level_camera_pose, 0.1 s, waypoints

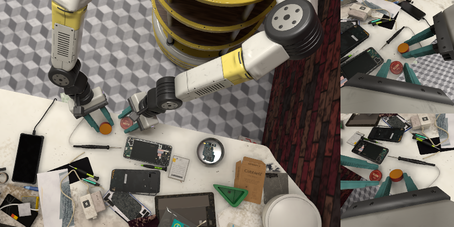R -227 1029 81, 25 82 -52, -90 0 -43, 41. L -151 1022 85, -57 78 -25, -40 0 92, 43. Camera 1047, 0 99 12, 100 0 0
R443757270525582448410500457041 L462755271443578475460500592043

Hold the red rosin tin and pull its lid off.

R443758271513595472410500457039 L462757271442577475460500592041
